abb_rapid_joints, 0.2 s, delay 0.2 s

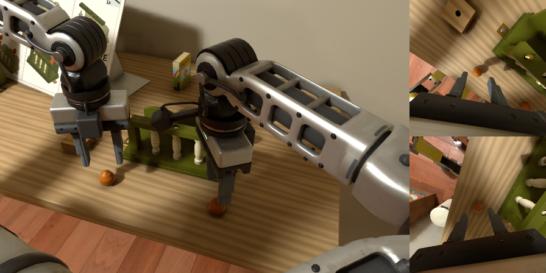R joints 111 45 -93 116 -72 94 -65, 370 -155 64, 0 0 -100, 69 72 0, 46. L joints 135 22 -115 116 -54 70 115, 327 51 63, 0 0 -100, 60 -80 0, 46. Torso joints 235. Base. Camera 24 -313 471, 68 37 -63, 49 -87 2
T_ROB_R: MoveAbsJ [110.7,45.4,-93.2,116.2,-71.7,94.0,-65.4], vmax, fine, tool0;
T_ROB_R: g_MoveTo 46.4;
T_ROB_L: MoveAbsJ [134.8,21.7,-115.1,116.5,-53.5,69.7,115.4], vmax, fine, tool0;
T_ROB_L: g_MoveTo 45.7;
Set_torso [234.7];
Set_base [0.0,0.0,0.0];

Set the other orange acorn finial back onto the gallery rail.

T_ROB_R: MoveAbsJ [109.7,45.7,-95.7,117.5,-73.9,91.1,-65.1], vmax, fine, tool0;
T_ROB_L: MoveAbsJ [133.2,20.8,-116.7,118.1,-56.0,66.7,117.2], vmax, fine, tool0;
